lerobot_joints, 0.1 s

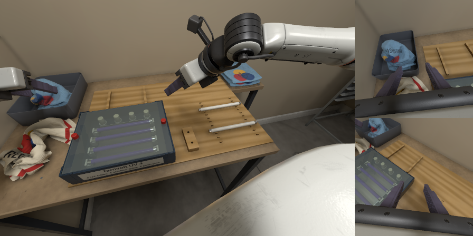R joints 105 70 -94 131 -112 65 52, 500 -224 996, 65 19 -74, 28 -96 0, 60. L joints 64 28 -39 82 -136 77 17, 713 191 983, 68 -19 -71, -26 -97 0, 70. Torso joints 306. Base. Head -28 47. Camera 140 -37 1275, 60 -32 -73, -47 -88 0
{"right_j1.pos": 104.8, "right_j2.pos": 69.8, "right_j3.pos": -94.0, "right_j4.pos": 131.1, "right_j5.pos": -111.9, "right_j6.pos": 65.1, "right_j7.pos": 51.7, "right_grip.pos": 47, "left_j1.pos": 64.1, "left_j2.pos": 27.7, "left_j3.pos": -39.1, "left_j4.pos": 81.7, "left_j5.pos": -136.4, "left_j6.pos": 77.4, "left_j7.pos": 17.1, "left_grip.pos": 55, "t1.pos": 306.4, "forward.pos": 0.0, "left.pos": 0.0, "turn_left.pos": 0.0, "pan.pos": -27.9, "tilt.pos": 46.9}

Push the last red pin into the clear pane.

{"right_j1.pos": 106.0, "right_j2.pos": 72.2, "right_j3.pos": -98.7, "right_j4.pos": 131.5, "right_j5.pos": -118.1, "right_j6.pos": 63.5, "right_j7.pos": 56.8, "right_grip.pos": 47, "left_j1.pos": 64.5, "left_j2.pos": 27.6, "left_j3.pos": -39.0, "left_j4.pos": 81.6, "left_j5.pos": -136.3, "left_j6.pos": 77.8, "left_j7.pos": 17.1, "left_grip.pos": 55, "t1.pos": 303.1, "forward.pos": 0.0, "left.pos": 0.0, "turn_left.pos": 0.0, "pan.pos": -27.8, "tilt.pos": 46.9}
